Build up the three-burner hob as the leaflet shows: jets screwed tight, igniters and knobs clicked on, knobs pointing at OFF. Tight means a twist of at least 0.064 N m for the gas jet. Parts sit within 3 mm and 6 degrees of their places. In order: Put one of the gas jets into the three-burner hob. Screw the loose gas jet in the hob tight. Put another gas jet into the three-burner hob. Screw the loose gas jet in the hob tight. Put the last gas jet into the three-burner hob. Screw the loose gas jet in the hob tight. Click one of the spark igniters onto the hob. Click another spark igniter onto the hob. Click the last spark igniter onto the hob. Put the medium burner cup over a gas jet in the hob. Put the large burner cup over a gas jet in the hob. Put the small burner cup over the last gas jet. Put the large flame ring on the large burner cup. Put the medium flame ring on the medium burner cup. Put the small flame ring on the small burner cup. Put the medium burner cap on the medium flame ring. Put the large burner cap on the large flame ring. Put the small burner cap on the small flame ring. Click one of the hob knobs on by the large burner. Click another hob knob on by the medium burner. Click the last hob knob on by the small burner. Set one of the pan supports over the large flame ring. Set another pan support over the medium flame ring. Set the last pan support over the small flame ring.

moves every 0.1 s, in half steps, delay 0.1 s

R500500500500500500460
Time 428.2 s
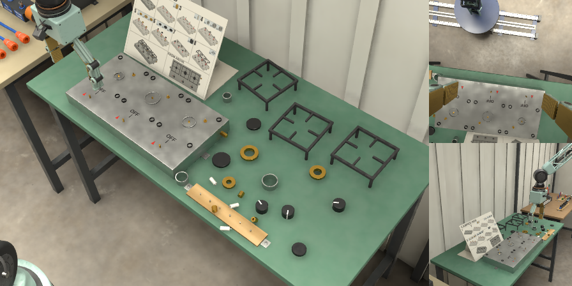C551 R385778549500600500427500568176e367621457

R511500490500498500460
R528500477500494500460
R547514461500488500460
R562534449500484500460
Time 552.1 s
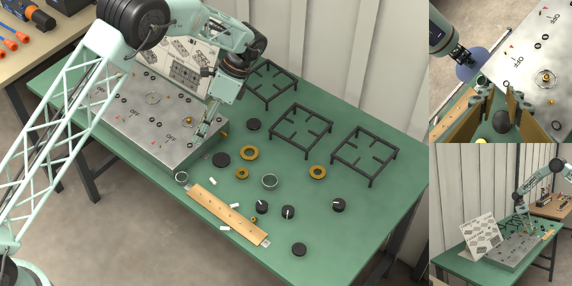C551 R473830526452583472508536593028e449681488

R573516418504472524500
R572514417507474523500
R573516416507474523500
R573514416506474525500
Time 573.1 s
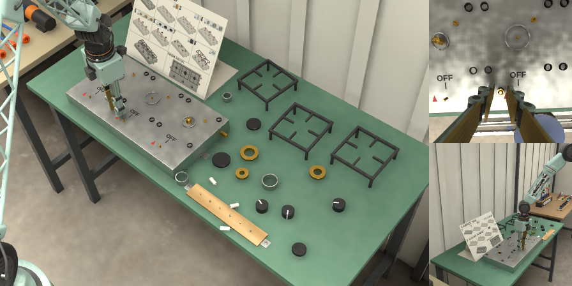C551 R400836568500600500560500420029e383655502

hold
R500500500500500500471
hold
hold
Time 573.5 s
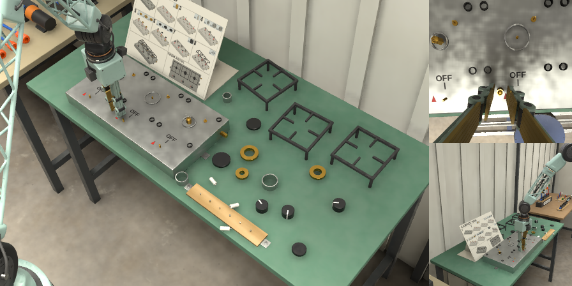C551 R400836568500600500560500420029e383655502

hold
hold
hold
hold
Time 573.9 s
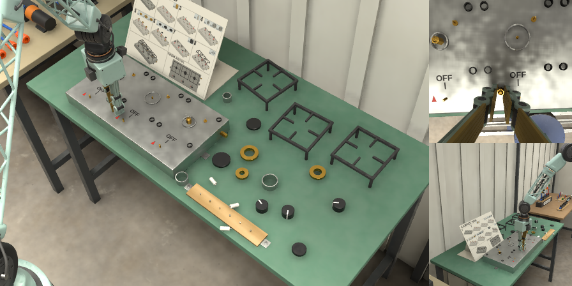C551 R400836568500600500560500420014e383655502

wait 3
R507482504500498500500
R518466509500494500500
R543468522500486500500
R567486536500476500500
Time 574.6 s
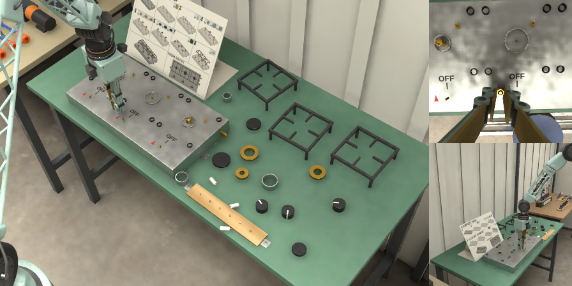C551 R402832569500600500562500421013e384653500

R580496542497472501500
R583496541500472500500
R581498540504472498500
R573502538504474498500
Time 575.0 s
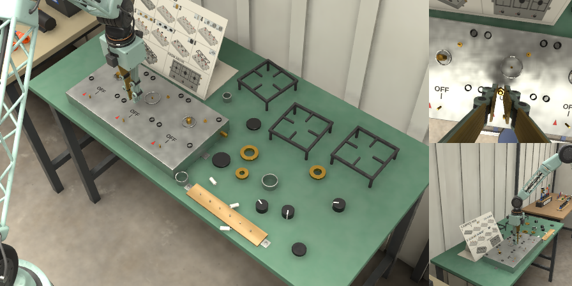C551 R417830577498600498576500435013e393659503

R548514525502484497500
R523526512502494497500
R505520503
R500508500502498497500
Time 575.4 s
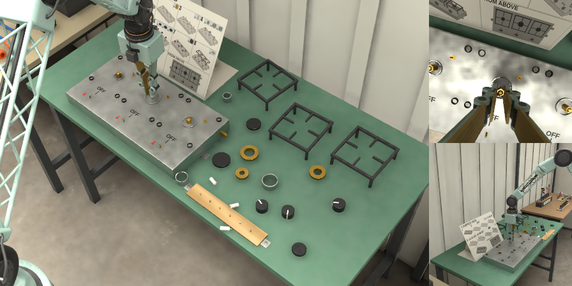C551 R429832583499600499583501445013e399665506

hold
hold
R499506502
R499508502
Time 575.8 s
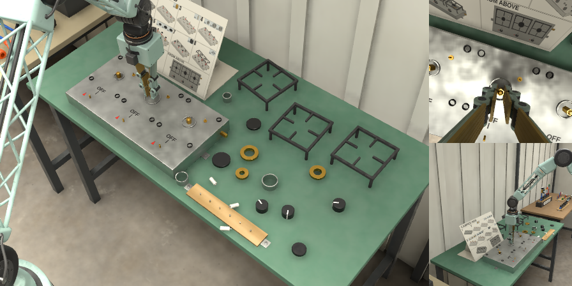C551 R429833583500600500584500446013e399664506

R500510500
R500508500
hold
hold
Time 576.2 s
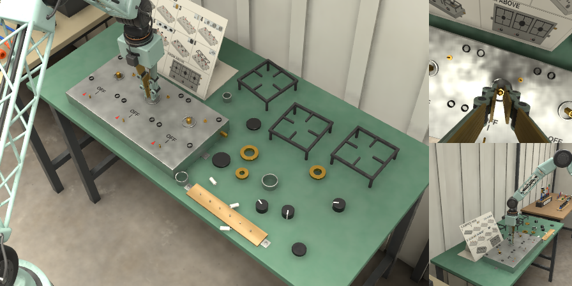C551 R429835583500600500584500446013e399665507

R500502500500534500500
R500502500500570500500
R500502500502582501500
R500502500502584501500
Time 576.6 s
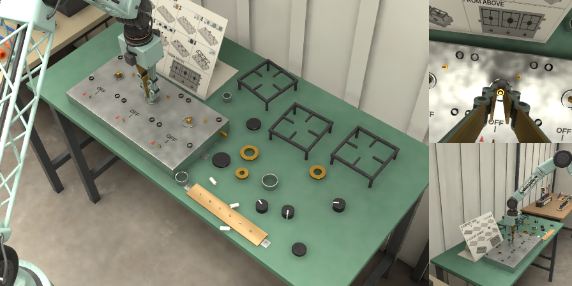C551 R429835583500600500568500426013e399666507

R500502500500584500500
R500502500500582500500
R500502500500582500500
R500502500499584502500
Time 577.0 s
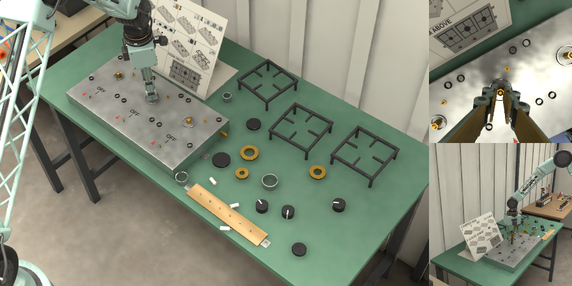C551 R429835583500600500512500401013e399665507

R500502500500582500500
R500502500502582501500
R500502500499582502500
R500502500499582502500
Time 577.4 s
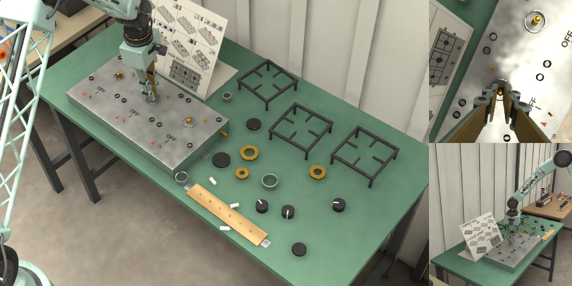C551 R429835583500600500452501412013e399665507

R500502500500582500500
R500502500500582500500
R500502500500582500500
R500502500500582500500
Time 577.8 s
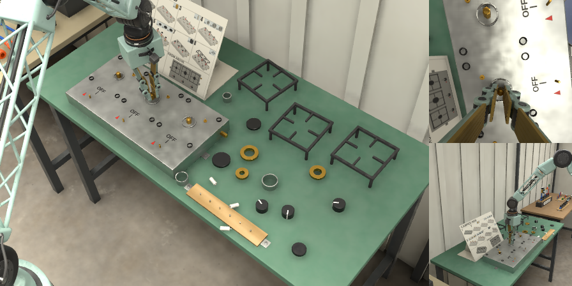C551 R429835583500600500410500457013e399666507

R500502500500582500500
R500502500500582500500
R500502500500584500500
R500502500499582502500
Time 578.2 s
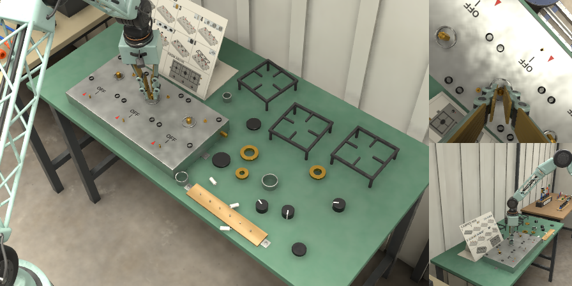C551 R429835583500600500402500518013e399665507

R500502500502582501500
R500502500500582500500
R500502500499582502500
R500502500501582503500
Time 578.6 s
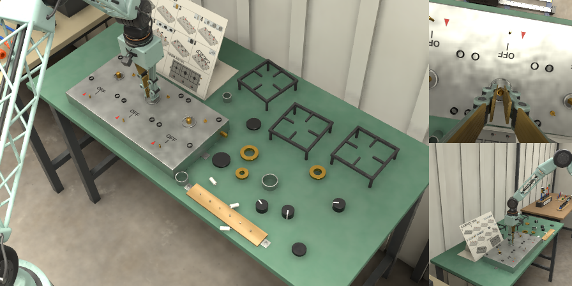C551 R429835583500600500430500572013e399666507

R500502500500582500500
R500502500500582500500
R500502500500582500500
R500502500502584501500
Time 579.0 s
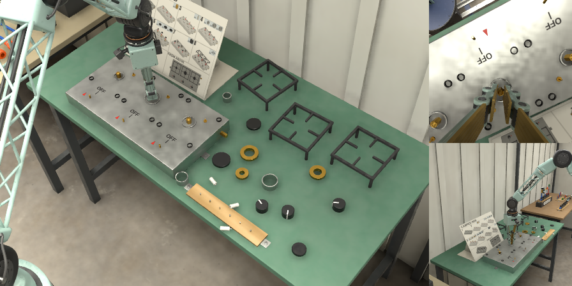C551 R429835583500600500485500599013e399666507

R500502500500582500500
R500502500500582500500
R500502500499582502500
R500502500500582500500
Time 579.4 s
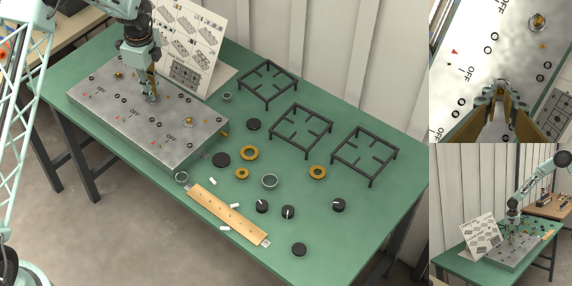C551 R429835583500600500546500589013e399666507

R500500500500582500500
R500500500500582500500
R500500500502582501500
R500500500500582500500
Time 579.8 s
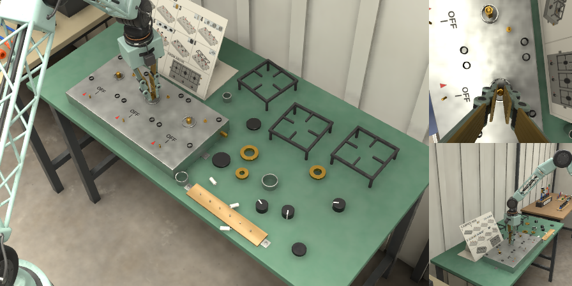C551 R429835583500600500589500545013e399666507

R500500500499582502500
R500500500500572500500
R500500500500542500500
hold
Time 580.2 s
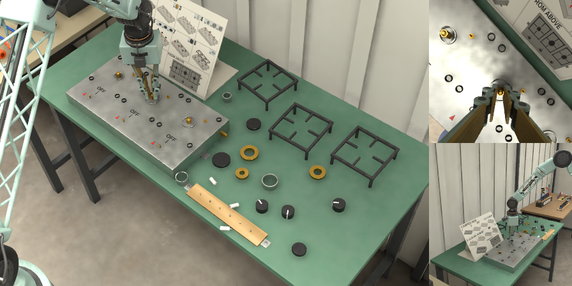C551 R429835583500600500599500488013e399666507

hold
R500500500500500500511
hold
hold
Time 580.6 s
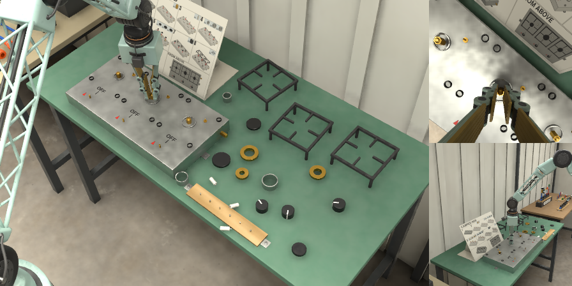C551 R429835583500600500598500482013e399666507

hold
R500500500500498500500
R500500500500474500500
R500500500500442500500
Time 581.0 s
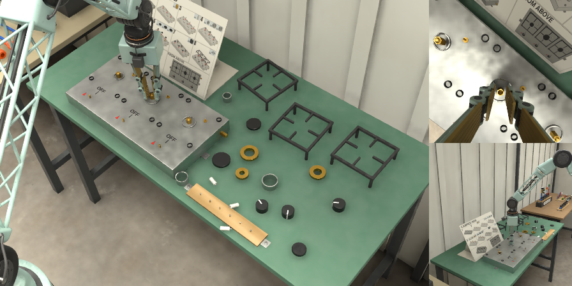C551 R429835583500600500598500483025e399666507

R500500500500422500500
R500500500500418500500
R500500500500418500500
R500500500500418500500
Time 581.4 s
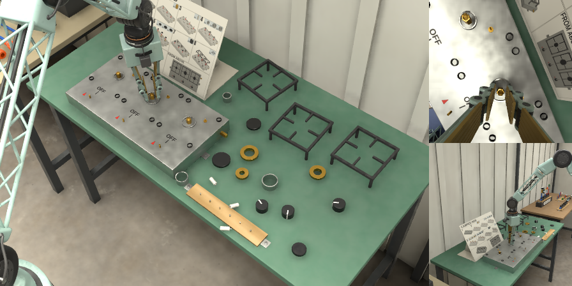C551 R429835583500600500594500533025e399666507

R500500500500418500500
R500500500500418500500
R500500500500418500500
R500500500500418500500
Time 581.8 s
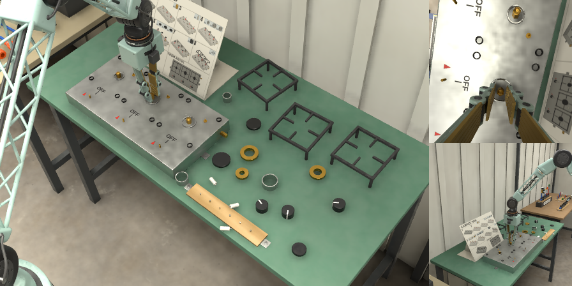C551 R429835583500600500557500582025e399666507

R500500500500418500500
R500500500500416500500
R500500500500416500500
R500500500500418500500
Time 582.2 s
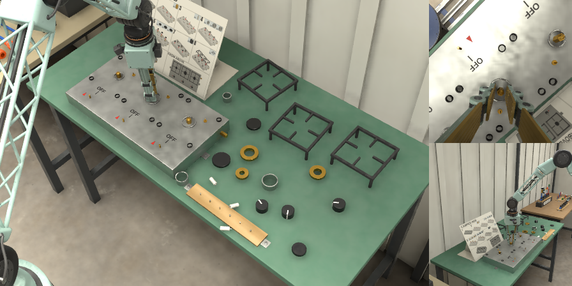C551 R429835583500600500499500600025e399666507

R500500500500418500500
R500500500500418500500
R500500500500418500500
R500500500500418500500
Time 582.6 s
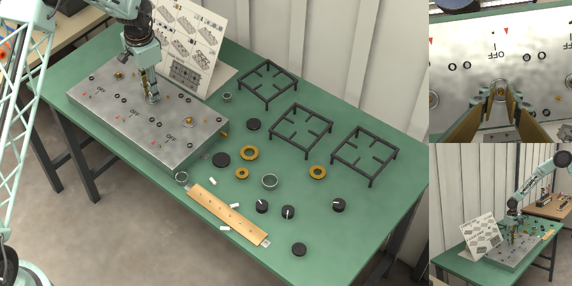C551 R429835583500600500440500580025e399666507

R500500500500418500500
R500500500500418500500
R500500500500418500500
R500500500500418500500
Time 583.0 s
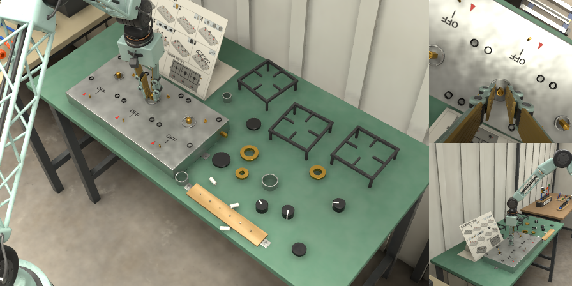C551 R429835583500600500405500531025e399666507

R500500500500418500500
R500500500500418500500
R500500500500418500500
R500500500500418500500
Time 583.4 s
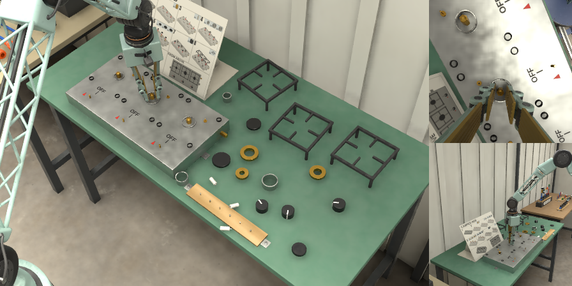C551 R429835583500600500405500469025e399666507

R500500500500418500500
R500500500500418500500
R500500500500418500500
R500500500500416500500
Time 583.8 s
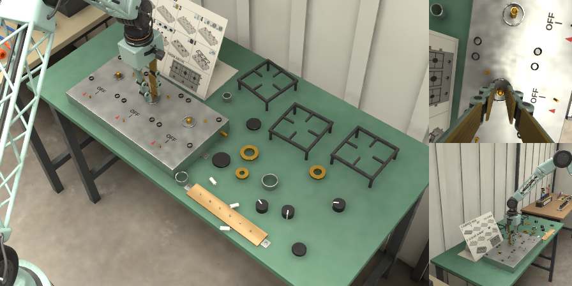C551 R429835583500600500441500420025e399666507

R500500500500418500500
R500500500500418500500
R500500500500418500500
R500500500502426501500
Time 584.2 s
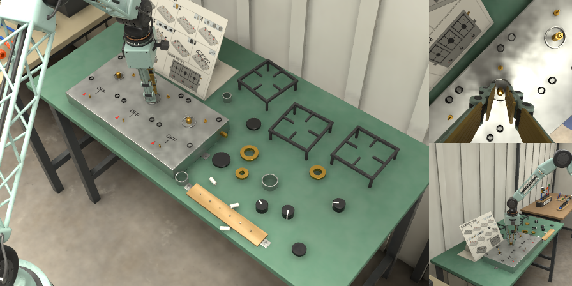C551 R429835583500600500499500400025e399666507

R500500500502456501500
R500500500500486500500
hold
R500500500500500500475
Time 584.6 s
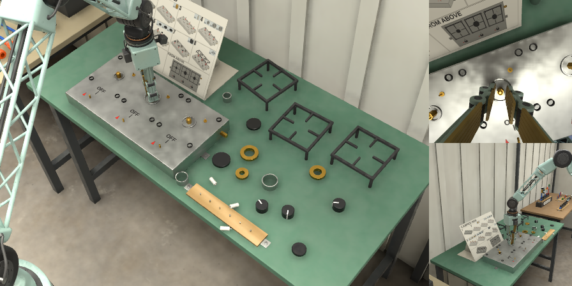C551 R429835583500600500534500406025e399666507

hold
hold
hold
R500500500
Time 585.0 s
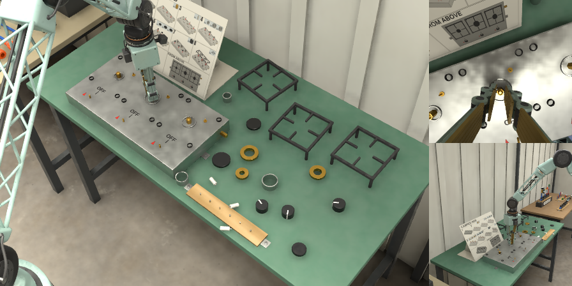C551 R429835583500600500534500406014e399666507

hold
R500500500500508500500
R500500500500538500500
R500500500500568500500
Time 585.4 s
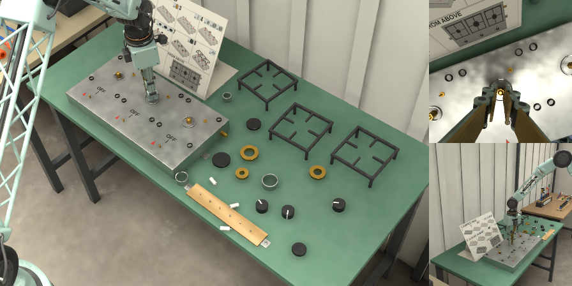C551 R429835583500600500532500405014e399666507

R500500500500582500500
R500500500500582500500
R500500500500582500500
R500500500500582500500
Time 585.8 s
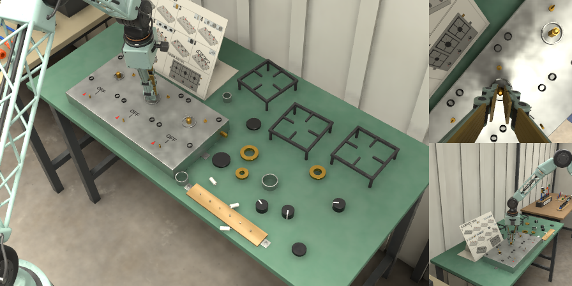C551 R429835583500600500477500403013e399666507

R500500500499582502500
R500500500499582502500
R500500500500582500500
R500500500500584500500
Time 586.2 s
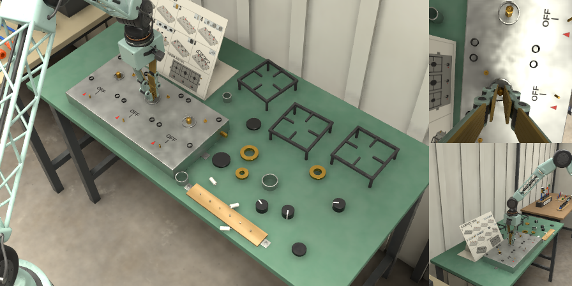C551 R429836583500600500425500434013e399666507

R500500500499584502500
R500500500500582500500
R500500500500582500500
R500500500499582502500
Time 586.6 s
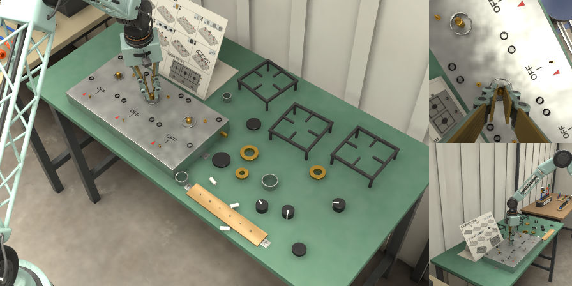C551 R429836583500600500400500491013e399666507

R500500500500582500500
R498500499500582500500
R500500500499582502500
R500500500499584502500
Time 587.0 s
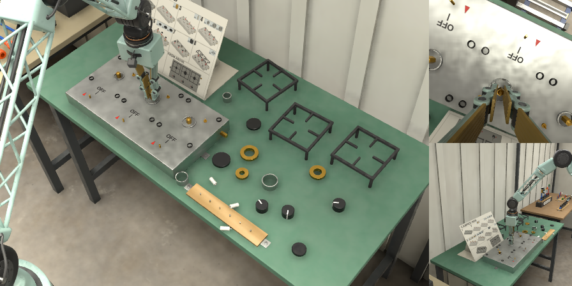C551 R429836583500600500414500551013e399666507

R500500500500584500500
R498500499500582500500
R498500499500582500500
R498500499500582500500
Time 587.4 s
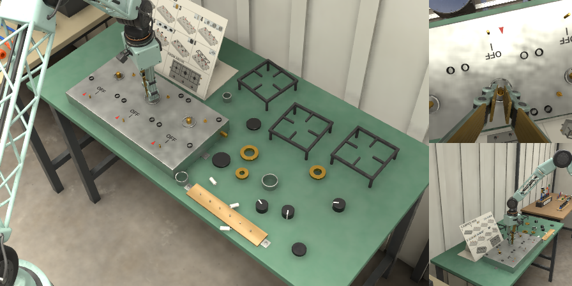C551 R429836583500600500460500592013e399666507

R500500500500582500500
R500500500499582502500
R498500499500582500500
R500498500502582501500
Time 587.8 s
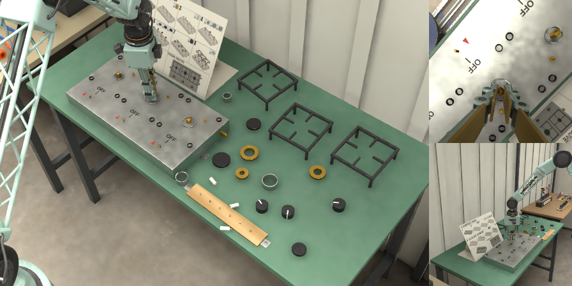C551 R429836583500600500521500598013e399666507

R500498500500582500500
R500498500499584502500
R500498500500582500500
R500498500502582501500
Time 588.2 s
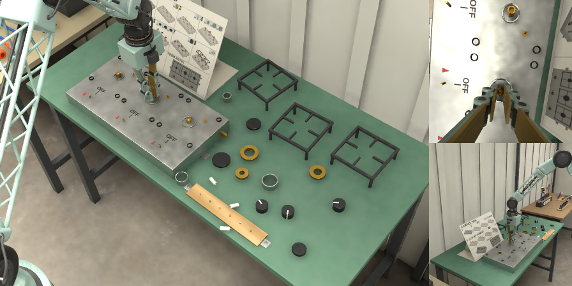C551 R429836583500600499574500567013e399666507

R500498500500582500500
R500498500500582500500
R500498500500582500500
R500498500502564501500
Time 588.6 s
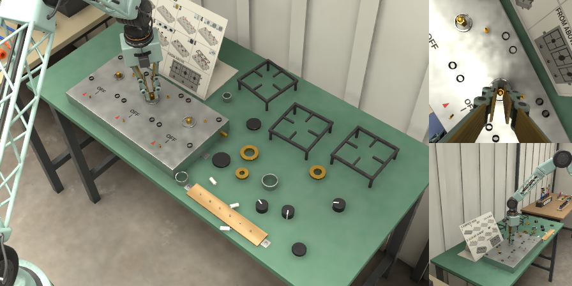C551 R429836583500600500599500512013e399666507

R500498500500532500500
hold
hold
R500498500500500500511
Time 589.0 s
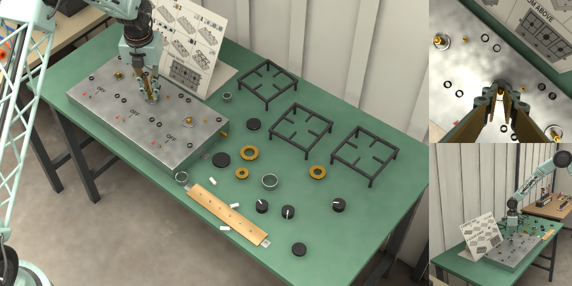C551 R429836583500600500598500482013e399666507

R500498500500500500500
hold
hold
R500502500500494500500
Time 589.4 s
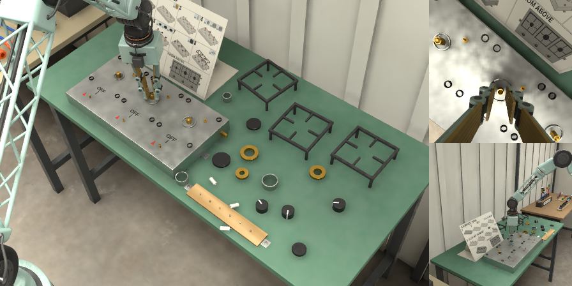C551 R429835583500600500598500482025e399666507

R500500500500466500500
R500500500500436500500
R500500500500420500500
R500500500500418500500
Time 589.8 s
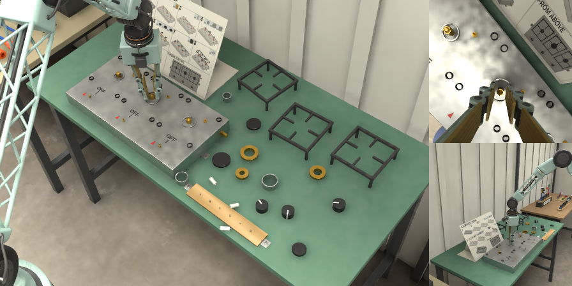C551 R429835583500600500600500507025e399666507

R500500500500418500500
R500500500500418500500
R500500500500420500500
R500500500500420500500
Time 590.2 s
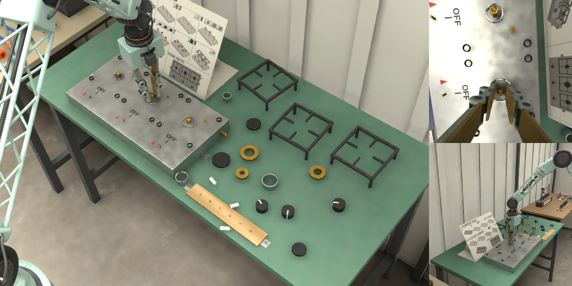C551 R429835583500600500577500563025e399666507

R500500500500418500500
R500500500500418500500
R500500500500420500500
R500500500500420500500
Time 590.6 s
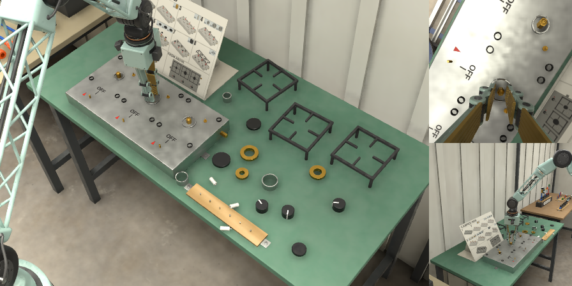C551 R429835583500600500527500596025e399666507

R500500500500418500500
R500500500500418500500
R500500500500420500500
R500500500500420500500
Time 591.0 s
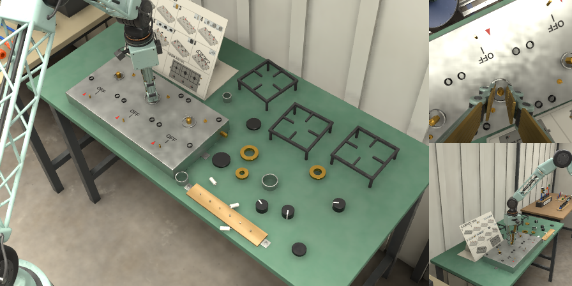C551 R429835583500600500466500594025e399666507

R500500500500418500500
R500500500500418500500
R500500500500420500500
R500500500500420500500
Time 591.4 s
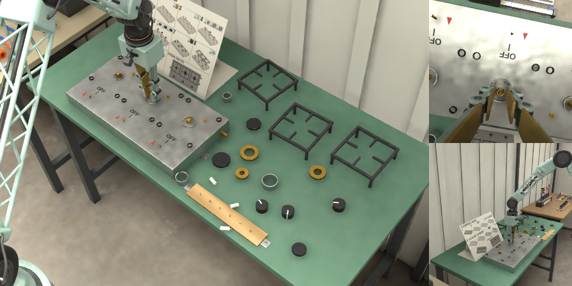C551 R429835583500600500418500558025e399666507

R500500500500418500500
R500500500500418500500
R500500500500420500500
R500500500500420500500
